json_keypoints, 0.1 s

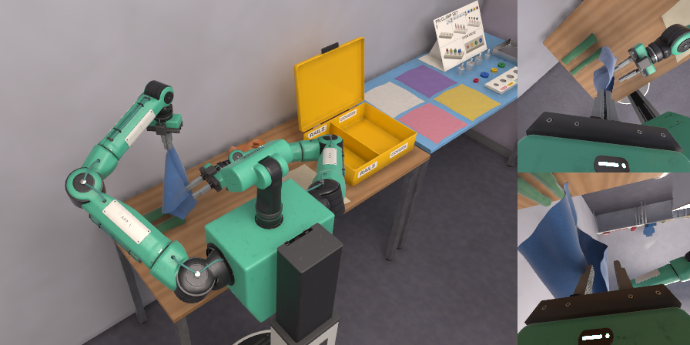R 501 5 246, 0 98 -17, -100 0 1, 38. L 549 46 455, 1 -1 -100, -72 -69 0, 2. Base. Camera -689 591 1519, 59 -44 -67, -61 -79 -1
{"right": {"points": [501.7, -113.0, 266.8, 530.4, 5.2, 245.7, 472.1, 5.1, 246.0]}, "left": {"points": [548.1, 46.5, 574.9, 541.1, 38.0, 454.9, 557.1, 53.3, 455.0]}, "base": [0.0, 0.0, 0.000]}

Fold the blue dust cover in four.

{"right": {"points": [501.5, -89.9, 265.2, 528.8, 28.3, 244.2, 473.5, 28.3, 244.5]}, "left": {"points": [548.2, 46.7, 575.0, 541.9, 38.9, 455.0, 556.4, 52.7, 455.0]}, "base": [0.1, 0.1, 0.000]}
